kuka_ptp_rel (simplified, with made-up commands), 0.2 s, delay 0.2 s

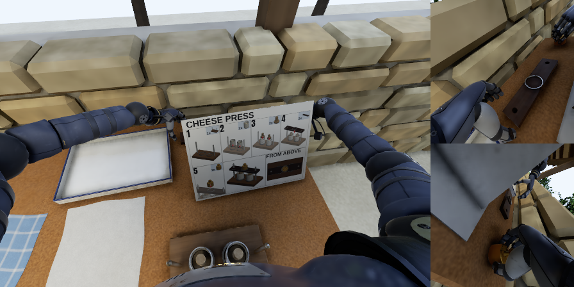R joints 40 46 -40 51 112 -60 -121, 627 -382 27, 50 6 -86, 8 99 12, 39, tips 15 21 124, 21 74 126, 3 76 126, -13 68 122, -27 70 109. L joints 76 26 -104 72 81 -25 25, 638 43 64, -8 -24 -97, -87 49 -5, 76, tips 15 -1 125, 21 -92 125, 4 -92 125, -13 -93 121, -27 -92 108. Torso joints 802. Base. Camera 122 -13 644, 58 -11 -81, -19 -98 0

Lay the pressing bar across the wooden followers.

R: PTP_REL {A1 0.02, A2 -0.03, A3 0.01, A4 -0.08, A5 0.01, A6 -0.03, A7 -0.05}
R: GRIP(24.2)
R: SET_middle({middle_x 0.1, middle_y -0.9, middle_z -0.4})
L: PTP_REL {A1 -1.87, A2 -0.96, A3 2.85, A4 2.20, A5 -11.12, A6 -6.93, A7 14.91}
L: GRIP(75.8)
